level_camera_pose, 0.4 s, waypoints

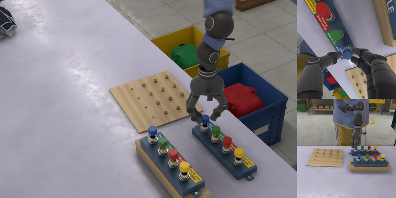R 152 1127 1310, 1 100 0, -100 1 3, 27, tips 0 -25 176, 15 25 178, -15 24 178. Base. Camera 2124, -3 62 78, 100 4 0
R538782577501600500400501503027t500500500i500500500m500500500 B500500500

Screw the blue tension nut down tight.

R538782578501600500401501489018t500501500i500494500m500492500
